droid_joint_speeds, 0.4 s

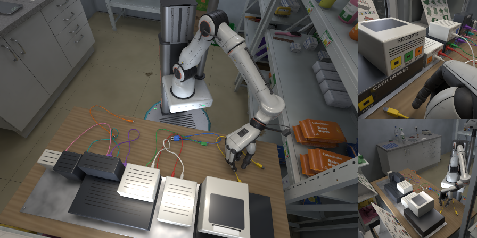R joints -26 17 102 -73 76 129, 676 96 57, 50 1 -87, 2 -100 0, 9, tips 21 45 177, 23 87 178, 8 62 106, -14 57 93, -30 55 84. Torso joints 343. Base. Camera 866 -269 810, -54 18 -82, 23 97 5

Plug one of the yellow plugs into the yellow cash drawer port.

[0.06, 0.16, -0.21, 0.01, -0.02, -0.07, 0.93, 0.000, 0.000, 0.000, 0.005, -0.001, 0.001, -0.004, 0.000, -0.001, 0.000, 0.000, 0.000, 0.000, 0.000, 0.000, 0.000, 0.000, 0.000, 0.000]
